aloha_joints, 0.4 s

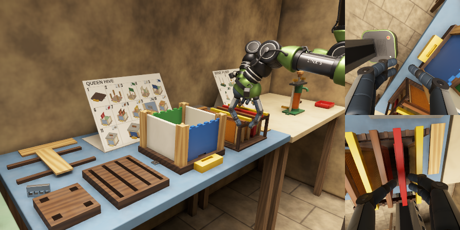R joints 23 -13 108 34 -88 101, 385 -295 167, -5 -7 -100, -55 -83 9, 23, tips 0 -21 145, 12 20 146, -12 20 146. L joints -35 -13 110 -19 -66 -150, 380 51 178, -6 5 -100, 99 -13 -6, 24, tips 0 21 145, 12 -20 147, -12 -20 147. Torso joints 815. Base. Camera 427 930 455, 22 -93 -29, -97 -24 3
[-0.616, -0.228, 1.917, -0.340, -1.146, -2.618, 0.19, 0.000, 0.021, 0.145, 0.012, -0.020, 0.147, -0.012, -0.020, 0.147, 0.401, -0.219, 1.882, 0.601, -1.545, 1.770, 0.18, 0.000, -0.021, 0.145, 0.012, 0.020, 0.146, -0.012, 0.020, 0.146, 0.815, 0.000, 0.000, 0.000]

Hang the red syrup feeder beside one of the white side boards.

[-0.616, -0.228, 1.917, -0.340, -1.146, -2.617, 0.19, 0.000, 0.021, 0.145, 0.012, -0.020, 0.147, -0.012, -0.020, 0.147, 0.407, -0.219, 1.817, 0.607, -1.493, 1.726, 0.19, 0.000, -0.021, 0.145, 0.012, 0.020, 0.146, -0.012, 0.020, 0.146, 0.815, 0.000, 0.000, 0.000]
